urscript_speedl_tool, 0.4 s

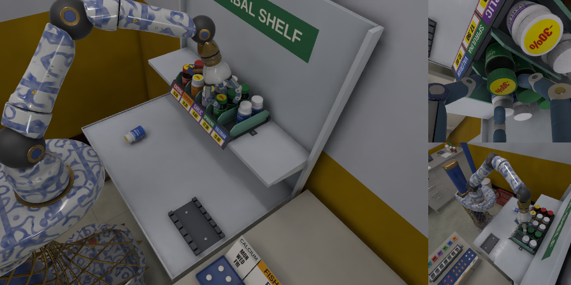R 71 662 765, 33 94 -4, 74 -23 63, 54, tips 0 -35 147, 31 18 147, -31 18 146. Base. Camera 1728, 4 76 65, 100 -5 0

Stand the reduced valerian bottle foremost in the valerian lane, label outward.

speedl(in_tool([0.014, -0.018, -0.047, 0.03, -0.03, 0.10]), a=5)
rq_move(151)
set_thumb([0.000, -0.005, -0.001])
set_index([0.004, 0.003, 0.000])
set_middle([-0.003, 0.002, 0.000])
set_base([0.000, 0.000, 0.000])
